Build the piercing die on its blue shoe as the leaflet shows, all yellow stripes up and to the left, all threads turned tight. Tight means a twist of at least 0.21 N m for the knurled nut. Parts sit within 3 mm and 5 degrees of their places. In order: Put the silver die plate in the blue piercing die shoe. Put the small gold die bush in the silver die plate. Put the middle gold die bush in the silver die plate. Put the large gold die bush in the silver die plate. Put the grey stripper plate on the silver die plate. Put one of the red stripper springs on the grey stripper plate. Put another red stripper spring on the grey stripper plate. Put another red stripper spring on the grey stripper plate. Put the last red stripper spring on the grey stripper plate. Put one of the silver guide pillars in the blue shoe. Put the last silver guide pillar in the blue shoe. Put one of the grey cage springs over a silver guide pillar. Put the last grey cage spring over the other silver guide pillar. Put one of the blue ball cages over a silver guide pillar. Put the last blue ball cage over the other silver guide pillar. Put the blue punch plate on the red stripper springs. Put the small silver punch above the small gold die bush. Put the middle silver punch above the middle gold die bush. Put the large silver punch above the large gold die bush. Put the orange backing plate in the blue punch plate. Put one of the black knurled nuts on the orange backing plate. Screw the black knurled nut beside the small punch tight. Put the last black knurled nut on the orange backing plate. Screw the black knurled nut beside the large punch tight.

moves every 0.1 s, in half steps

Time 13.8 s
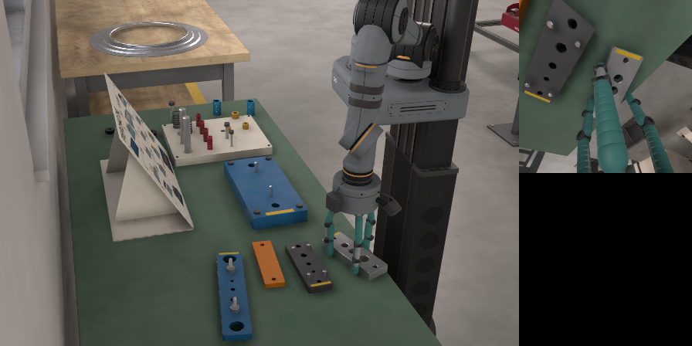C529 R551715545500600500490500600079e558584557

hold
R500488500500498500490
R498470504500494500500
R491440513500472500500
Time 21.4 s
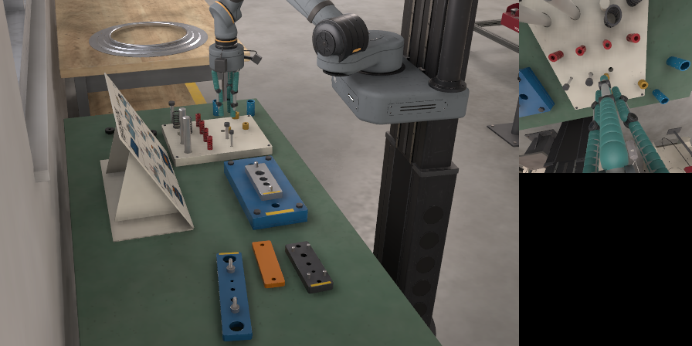C529 R477694698500600499428501569026e505577668

R498532504
R500522498
hold
hold
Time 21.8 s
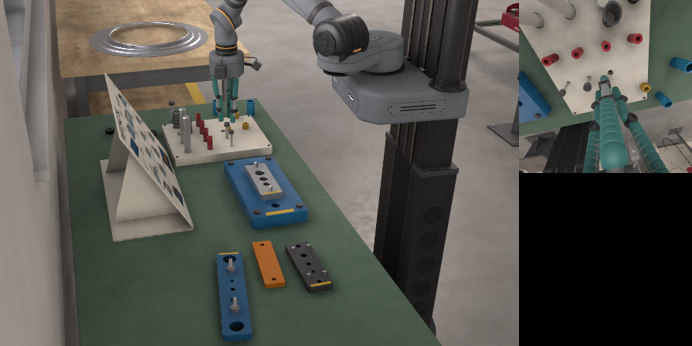C529 R477698698500600500428500569026e504581670

hold
R502514502
R502528504
R500534504
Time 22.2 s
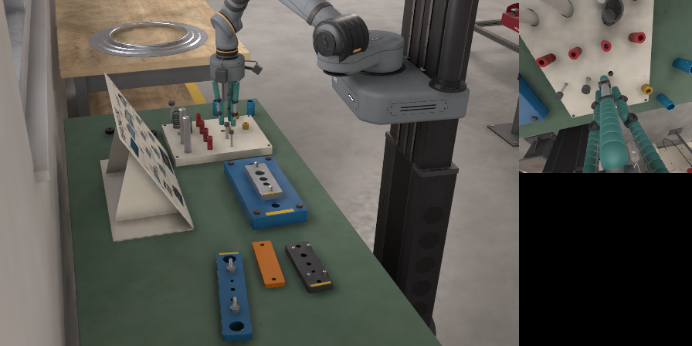C529 R477702699500600500428500569026e503583671

R500532502500500500485
R500520500
R500508500
hold
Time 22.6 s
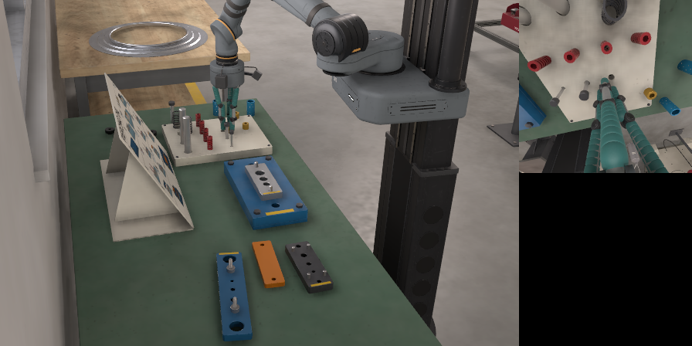C529 R477705699500600500428500569016e502586672

hold
hold
R500500500500500500495
R500500500500500500504
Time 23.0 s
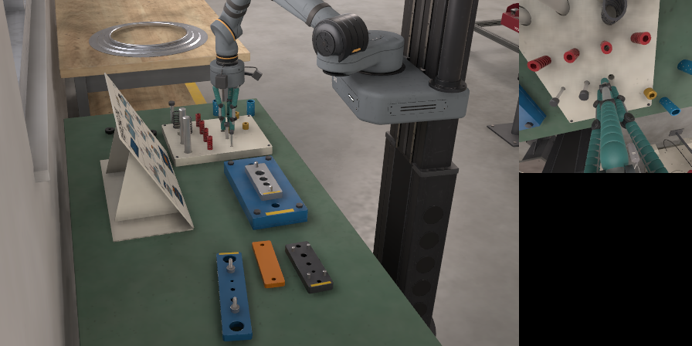C529 R477705699500600500428500569015e502586672

hold
hold
R500488500
R500474500
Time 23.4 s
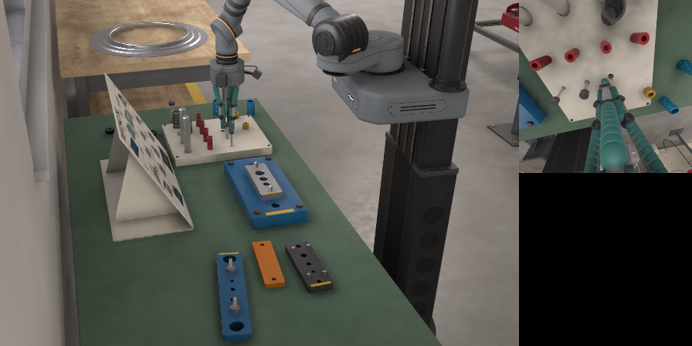C529 R477704699500600500428500569015e502585672

R502448498
R503428492
R510428469e527448460
R518440443e530452446
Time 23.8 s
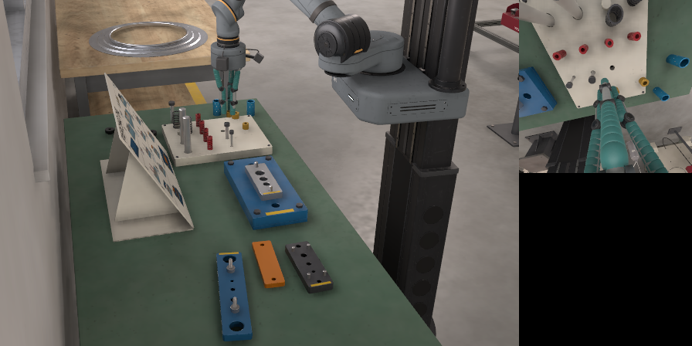C529 R478690695499600500428499569015e507575666

R525462422e530458440
R528482408e530472436
R531496402e528476436
R531500402
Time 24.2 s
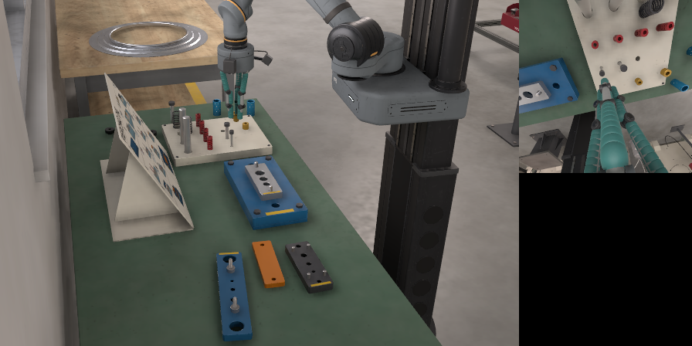C529 R484686674499600500428499569015e514568652

R531500402
R531500402
R531500402
R531500402
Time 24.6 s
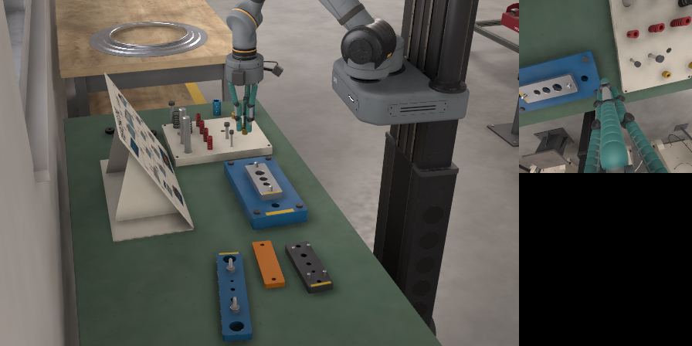C529 R491686653499600500428499569015e519564639

R531500402
R531500402
R531500402
R531500402
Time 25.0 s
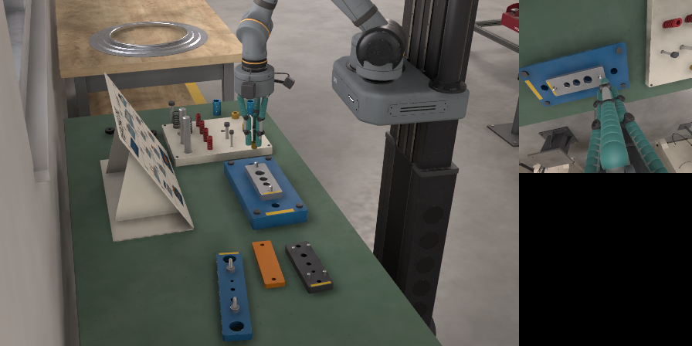C529 R497686631500600500428500569015e525561626

R531502402e528500442
R530508406e530506444
R528526416e508516448
R521542431
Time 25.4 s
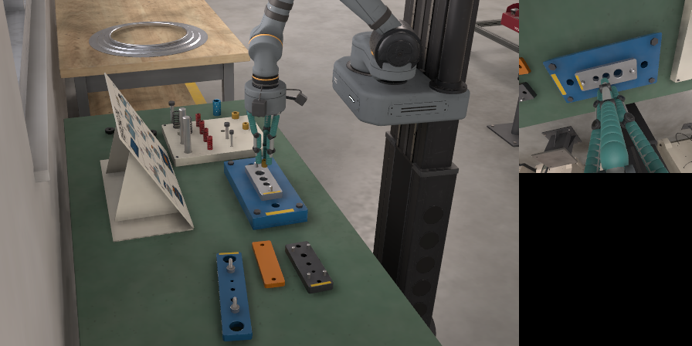C529 R504690611500600500428499569015e529562613

R511544459
R503534484
R500518498
R500506500500500500500
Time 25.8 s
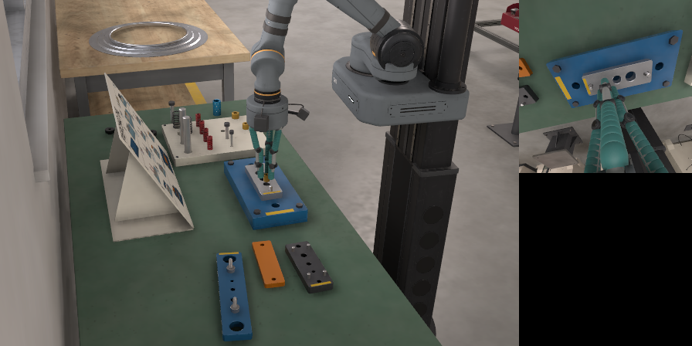C529 R504696608500600500428500569015e526568609

hold
hold
hold
R500504502
